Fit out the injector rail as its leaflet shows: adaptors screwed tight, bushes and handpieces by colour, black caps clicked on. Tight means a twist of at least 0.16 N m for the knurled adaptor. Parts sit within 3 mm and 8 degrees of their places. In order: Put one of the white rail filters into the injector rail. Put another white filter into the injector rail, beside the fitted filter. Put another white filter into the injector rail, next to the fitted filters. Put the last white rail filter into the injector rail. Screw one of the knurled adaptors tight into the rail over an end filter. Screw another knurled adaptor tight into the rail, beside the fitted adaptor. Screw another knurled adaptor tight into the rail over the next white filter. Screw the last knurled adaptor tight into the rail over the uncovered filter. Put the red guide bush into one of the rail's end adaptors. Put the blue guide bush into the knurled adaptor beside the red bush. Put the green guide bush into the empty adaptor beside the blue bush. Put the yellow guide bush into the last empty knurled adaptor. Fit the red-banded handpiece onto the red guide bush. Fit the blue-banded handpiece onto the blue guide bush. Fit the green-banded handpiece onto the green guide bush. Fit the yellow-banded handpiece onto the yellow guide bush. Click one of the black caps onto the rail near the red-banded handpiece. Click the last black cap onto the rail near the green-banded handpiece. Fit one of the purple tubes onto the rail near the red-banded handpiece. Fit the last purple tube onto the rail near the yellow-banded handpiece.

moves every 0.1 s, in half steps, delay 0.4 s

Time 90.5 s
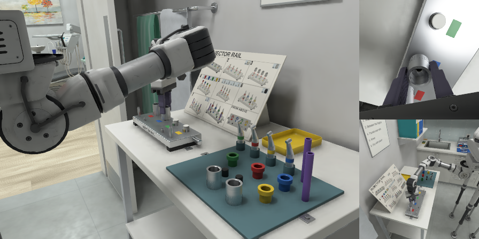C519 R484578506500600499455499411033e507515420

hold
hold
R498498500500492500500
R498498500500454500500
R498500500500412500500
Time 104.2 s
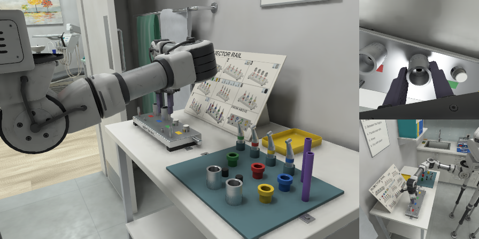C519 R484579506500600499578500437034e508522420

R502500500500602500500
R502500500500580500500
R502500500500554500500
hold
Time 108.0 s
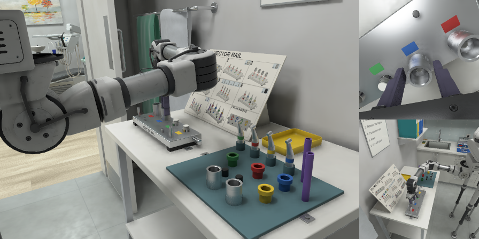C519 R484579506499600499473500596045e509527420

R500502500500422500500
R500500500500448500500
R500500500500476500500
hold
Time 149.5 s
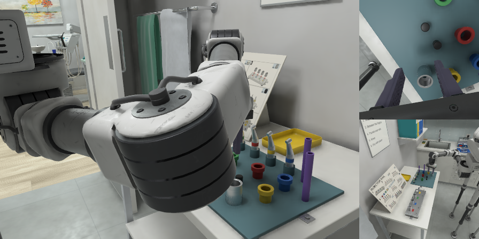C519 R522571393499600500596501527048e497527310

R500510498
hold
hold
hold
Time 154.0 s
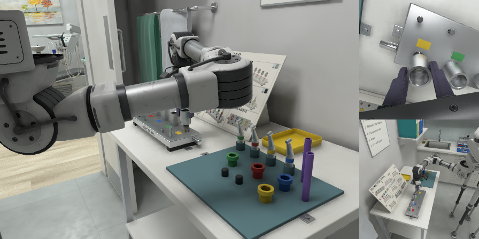C519 R502573474500600499412500547034e521528387

R500508500502506498500
R500506500500544500500e502506496
R500502500500586500500
R500502500500608500500
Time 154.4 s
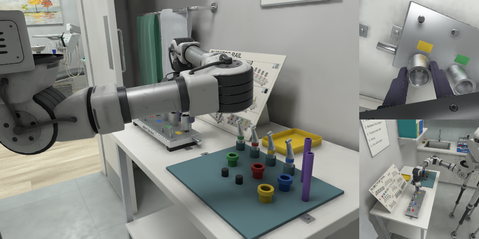C519 R502577474499600499412500547034e522530387

R500502500500612500500
R500502500500612500500
R500502500500610500500
R500502500500610500500
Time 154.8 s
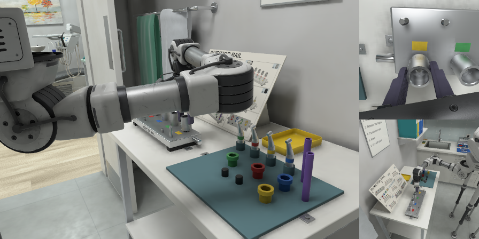C519 R502578474500600499439501579034e522530387

R500502500500612500500
R500502500500612500500e500494496
R500502500500612500500
R500502500500612500500
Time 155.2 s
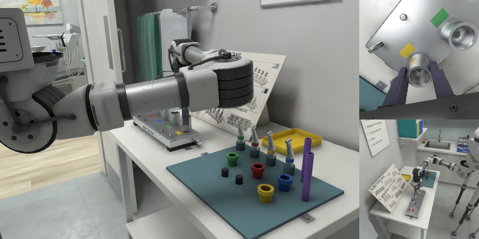C519 R502578474500600499516501599034e522528387

R500502500500610500500
R500502500500610500500
R500502500500612500500
R500502500500612500500
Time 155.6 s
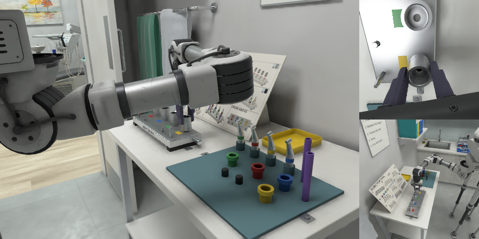C519 R502578474500600499583501555034e521526386

R500500500500612500500e498488498
R500500500500612500500
R500500500500610500500
R500500500500610500500
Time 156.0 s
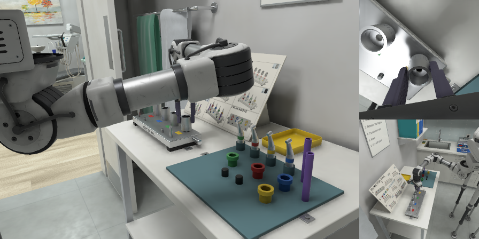C519 R502578474500600499597500477034e521522386

R500500500500612500500
R500500500500612500500
R500500500500608500500
R500500500500590500500e496486500
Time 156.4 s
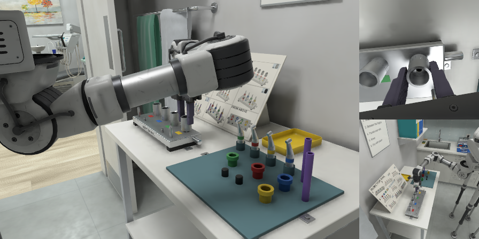C519 R502578474500600500550500414034e520519386

R500500500500568500500
R500500500500538500500
hold
hold
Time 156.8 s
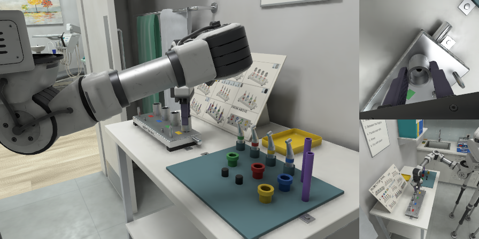C519 R502578474500600500473500404034e519514386

R500500500500500500511
hold
hold
hold
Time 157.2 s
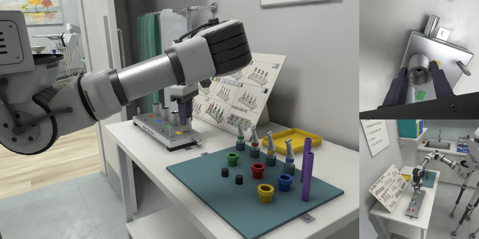C519 R502578474500600500451500413034e519512386

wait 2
R500500500500492500500
R500500500500454500500
R500500500500414500500
R500502500500392500500
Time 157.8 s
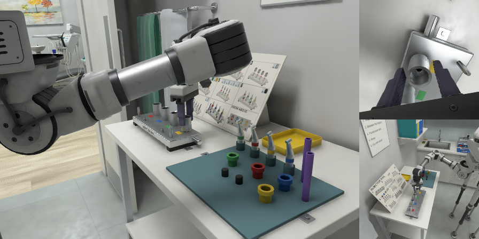C519 R502578474500600500451500413045e519512386

R500500500500388500500
R500500500500388500500
R500500500500388500500
R500500500500388500500
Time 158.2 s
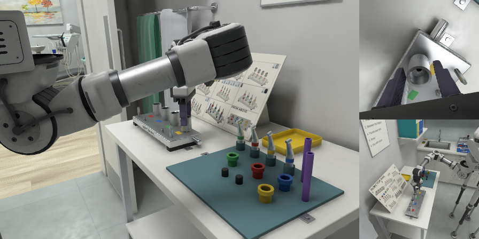C519 R502578474500600500482499402045e519514386

R500500500500388500500e504524504
R500500500500388500500
R498500500500386500500
R500500500500386500500
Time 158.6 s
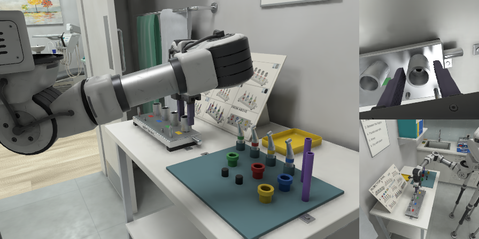C519 R502578474499600499560500420045e520519386

R500500500500388500500
R500500500500388500500
R500500500500388500500
R500500500500388500500
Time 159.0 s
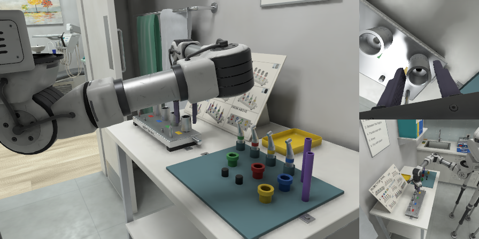C519 R502578474500600499600500490045e521523386

R500500500500388500500
R500500500500388500500e502520502
R500500500500388500500
R500502500500388500500
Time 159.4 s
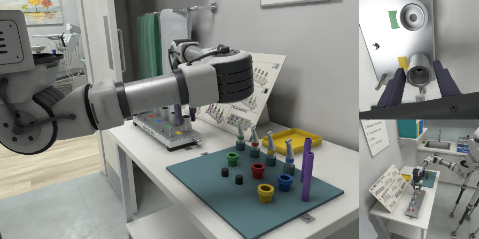C519 R502578474500600499575501567045e521526386

R500502500500388500500
R500500500500388500500
R500500500500388500500
R500500500500386500500
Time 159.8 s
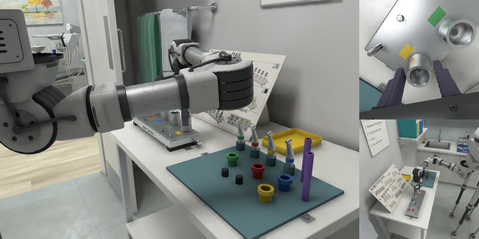C519 R502578474500600500502500600045e522529387

R500500500500390500500
R500500500500408500500
R500500500500432500500e500510502
R500500500500462498500
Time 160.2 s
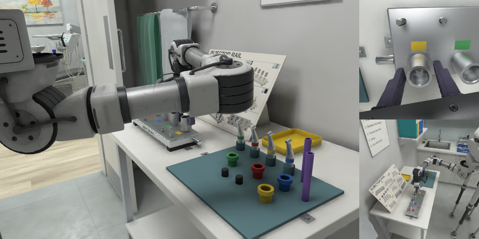C519 R502578474500600500428500569045e522531387

R500500500
hold
R500500500498500500484
hold
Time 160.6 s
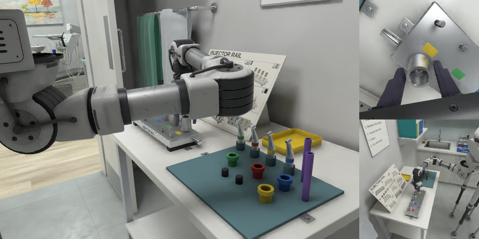C519 R502578474499600500400499508045e522532387

hold
hold
hold
hold
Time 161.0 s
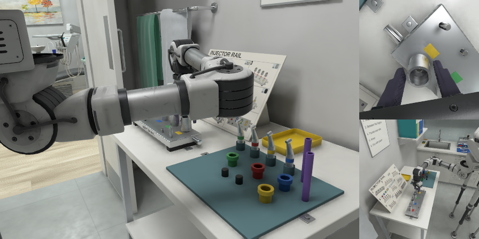C519 R502578474500600499400500502045e522533387

R500500500502508500500
R500500500502546500490
R500500500500588500500
R500500500500608500500
R500500500500612500500
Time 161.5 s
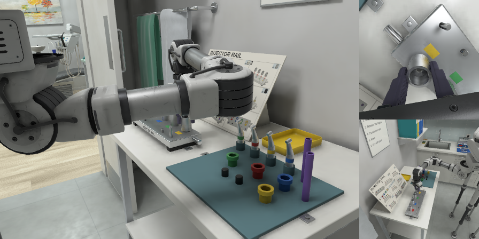C519 R502578474500600499400500502034e522532387

R500500500500612500500
R500500500500612500500e500498500
R500500500500614500500
R500500500502614500500
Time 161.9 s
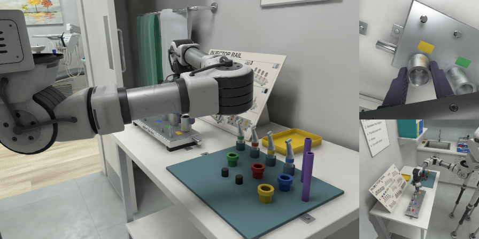C519 R502578474500600499415501553034e522531387

R500500500502612500500
R500500500500612500500
R500500500500612500500
R500500500500612500500
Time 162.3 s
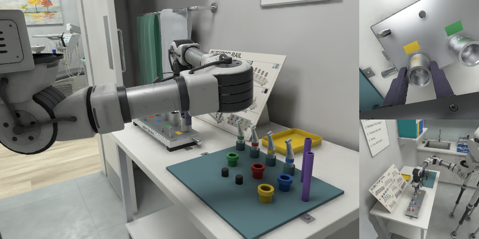C519 R502579474500600499481501598034e522530387

R500500500500612500500
R500500500500614498500
R500500500500614498500
R500500500500612500500
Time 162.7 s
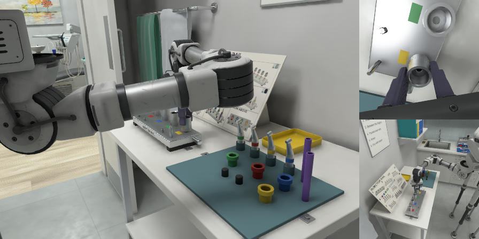C519 R502579474500600499560501580034e522527387

R500500500500612500500e498488500
R500500500500612498500
R500500500500612498500
R500500500500612500500
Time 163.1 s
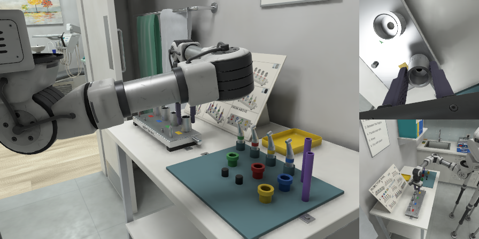C519 R502579474500600499600501510034e521524386

R500500500500612500500
R500500500500612500500
R500500500500614500500e496484500
R500500500500610500500
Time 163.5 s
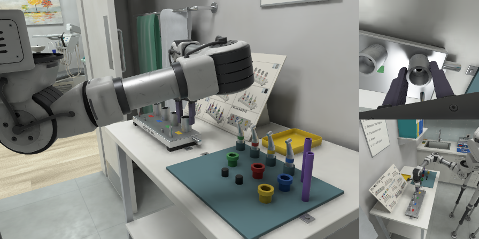C519 R502579474500600500575500434034e521521386

R500500500500592500500
R500500500500568500500
R500500500500538500500
R500500500500514500500
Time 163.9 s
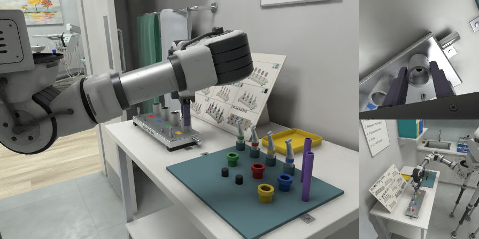C519 R502579474500600500502500400034e520516386

hold
hold
R500500500500500500511
hold
